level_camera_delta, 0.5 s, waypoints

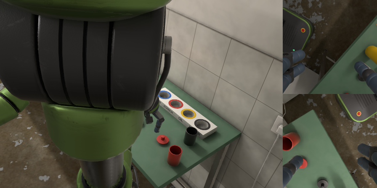R 52 635 646, 0 100 0, -97 0 -24, 86, tips 0 -52 146, 12 51 147, -12 51 147. L -175 624 800, 0 100 0, 36 0 93, 77, tips 0 48 146, 12 -47 147, -12 -47 147. Base. Camera 845, 5 59 80, 100 -8 0

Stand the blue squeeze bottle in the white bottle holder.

R501500498500500500501t500500500i500500500m500500500 L501499498500500500501t500500500i500500500m500500500 B521538494
